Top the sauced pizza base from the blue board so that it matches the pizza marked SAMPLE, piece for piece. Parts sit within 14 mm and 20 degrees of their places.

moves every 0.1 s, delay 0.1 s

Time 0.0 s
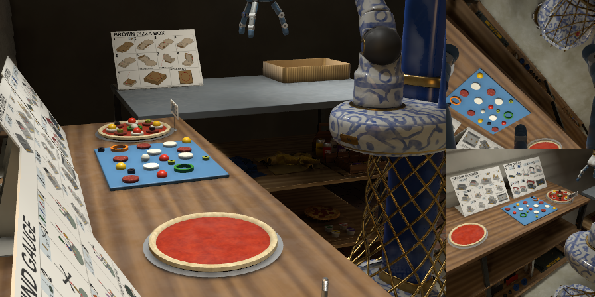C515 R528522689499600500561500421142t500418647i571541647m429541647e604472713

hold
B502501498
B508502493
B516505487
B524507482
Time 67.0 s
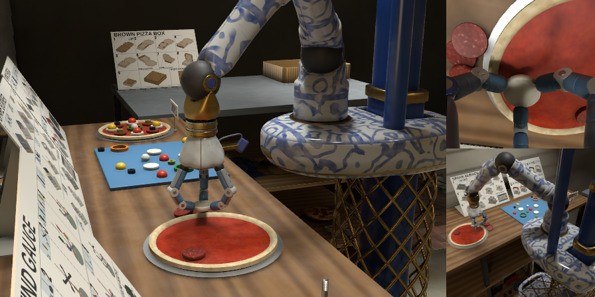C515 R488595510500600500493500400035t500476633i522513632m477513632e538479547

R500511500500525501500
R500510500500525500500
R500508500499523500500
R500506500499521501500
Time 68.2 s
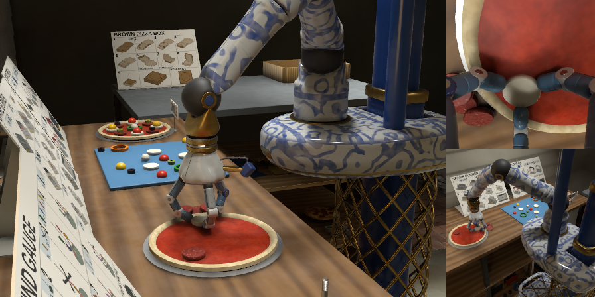C515 R488602510499600500433500425039t500473633i524514632m476514632e541486541

Rt500497500i502501500
Rt500498500
hold
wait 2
R500493500500493500500t500497501i502501501m498501501
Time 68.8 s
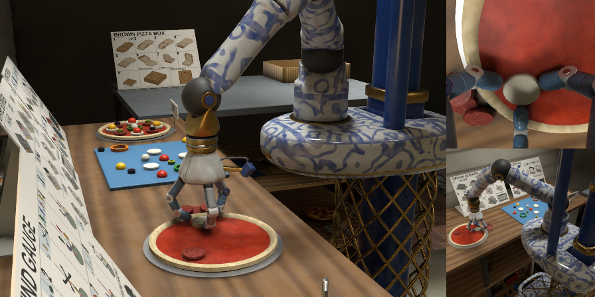C515 R488602510499600500433500425044t500470633i526515632m474515632e541486541

R500485500500486499500
R496478505500481496500m498501501e494488510
R491476511500478493500
R484482521500476492500
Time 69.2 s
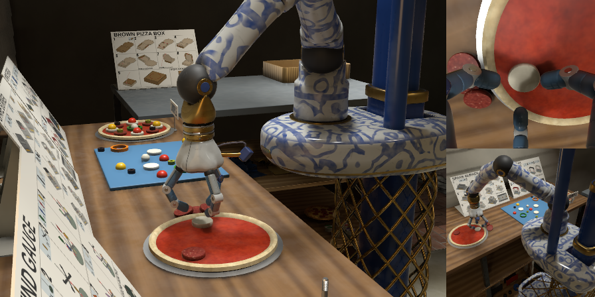C515 R487595511503600500452502412049t500467633i528516633m472516633e540482544

R478491529500475491500
R477498529499476491500
R480503525498478491500
R486506518498481491500
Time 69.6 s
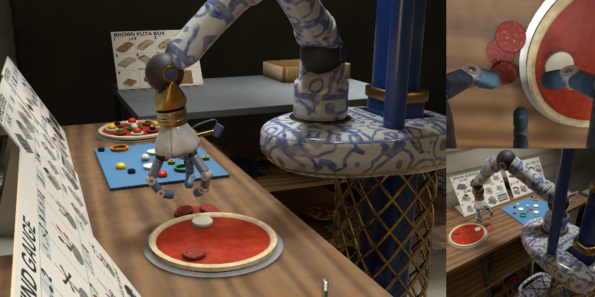C515 R478591523515599502488504401049t500467634i528516633m472516633e528480552

R492506510498484492500
R496504505498491495500
hold
hold
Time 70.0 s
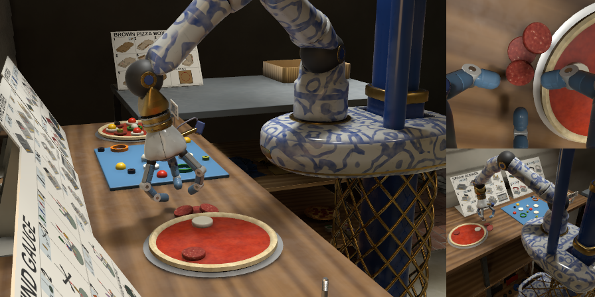C515 R475593527524597503508501400049t500467634i528516633m472516633e518483555

hold
R502510500500499500500
R504519500e500510493
R505520501500499500500
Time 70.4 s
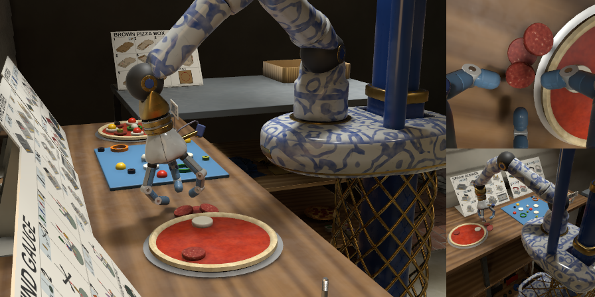C515 R476598527524597503509501400049t500467634i528516633m472516633e518486554

R504516501
R503512501
R502508500
R501504500
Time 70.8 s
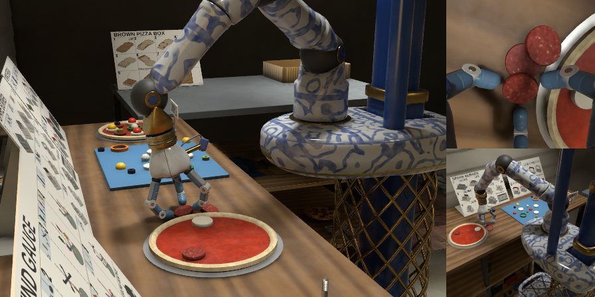C515 R478603527524597503509501400049t500467634i528516633m472516633e517488552

hold
hold
Rt500503499i498499499m502499499
Rt500509499i493496499m507496499
Rt500512499i490494499m510494499
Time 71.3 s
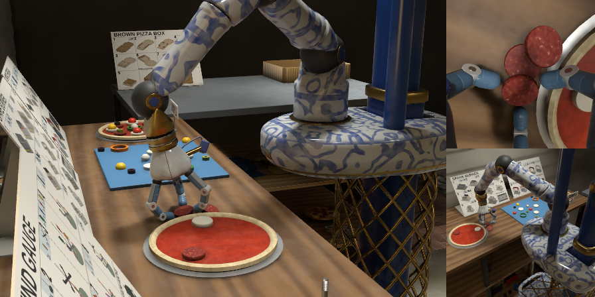C515 R478604527524597503509501400047t500469633i527516633m473516633e517489552

Rt500509500i489494500m511494500
Rt500501500i499500500m501500500
Rt500502498i497498497m503498497
Rt500504497i495497495m504497495
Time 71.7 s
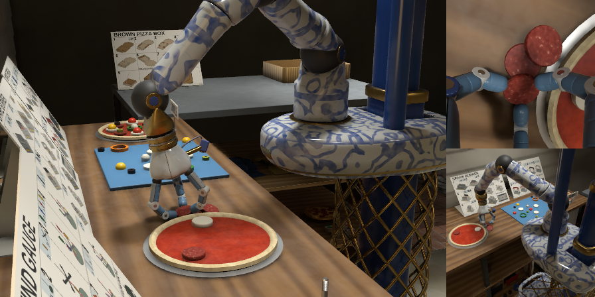C515 R478603527524597503509501400035t500476634i522513635m478513634e517488552

R500497500
R499493500500500501500m505497497
R499488500500500504500t500505498i494497497m506496497
R500483500499500508500m507496497
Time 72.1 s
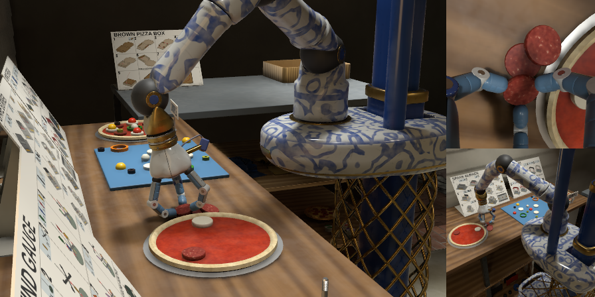C515 R477602527523597503509501400034t500476633i522513632m477513632e519486553

R501482500498500511500t500505497i493496496
R501484501499500512500
R501487500499500511500
R501489499499500510500
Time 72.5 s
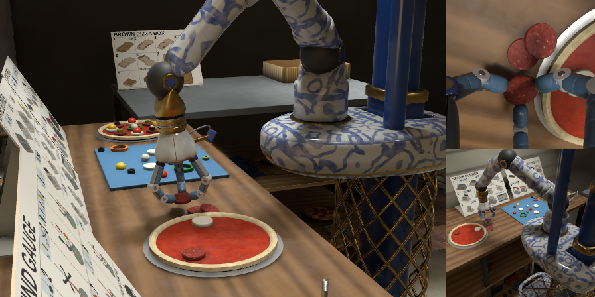C515 R477594527507600501509500400034t500477632i522513632m478513632e528477555

R501494500
hold
hold
hold
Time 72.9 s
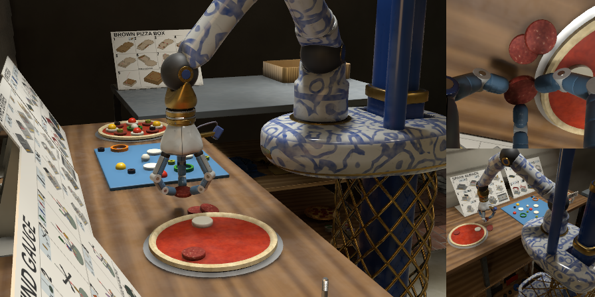C515 R477592527500600500509500400033t500477632i522513632m478513632e530475555

R500496493
R500493483
R500494471500501501500
R500497463e506515483
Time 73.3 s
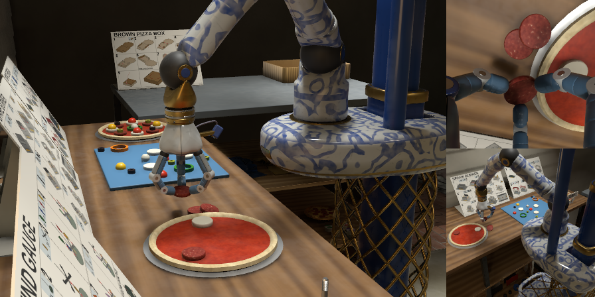C515 R477591522500600501509501400033t500477632i522513632m478512632e532477553

R500501459500501500500t500504499m507497496e503520481
R501507459499502500500e500523482
R500514469e498523485
R500519480499501500500
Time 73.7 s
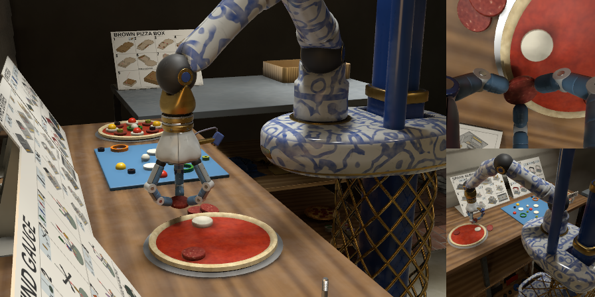C515 R477591506500600501506501400033t500477632i522513632m478512632e532484546

R500519490
R500517497499501500500
R500513500
R500509501500501500500t500503498i495497497m506498497
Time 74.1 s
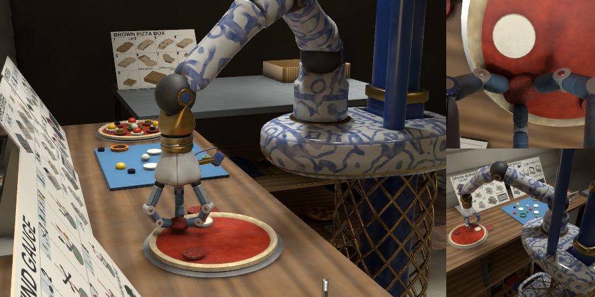C515 R477600501500600500505500400033t500477632i522513632m478512632e530491542

R500504501t500501499i498499499m502499499
Rt500499500i501500500m499500500
Rt500499500i501501500m498501500
Rt500498500i502502500
